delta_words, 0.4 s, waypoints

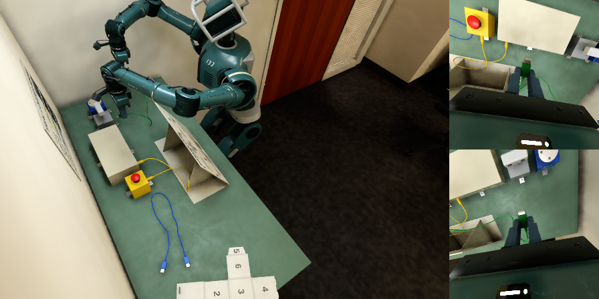R -437 785 1058, -10 99 -6, -51 0 86, 16. L -375 804 802, -4 100 -2, -54 0 84, 16. Base. Camera 1089, 5 79 62, 100 -6 0

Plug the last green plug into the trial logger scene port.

R down 140 near 5 tipaway 2 ccw 3 tipright 3 close 16 L right 1 down 112 away 9 tipaway 1 tipright 1 close 16 B500500500
